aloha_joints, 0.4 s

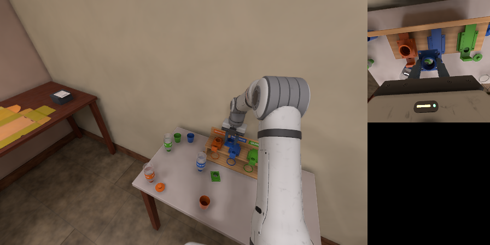R joints -4 43 90 0 48 21, 655 36 208, -1 -1 -100, -30 -95 1, 38. Torso joints 576. Base. Camera 7 166 856, 75 14 -65, 19 -98 0
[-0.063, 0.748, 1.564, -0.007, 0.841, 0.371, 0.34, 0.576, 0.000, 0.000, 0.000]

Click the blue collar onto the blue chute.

[-0.003, 0.826, 1.515, -0.012, 0.809, 0.287, 0.25, 0.576, 0.000, 0.000, 0.000]
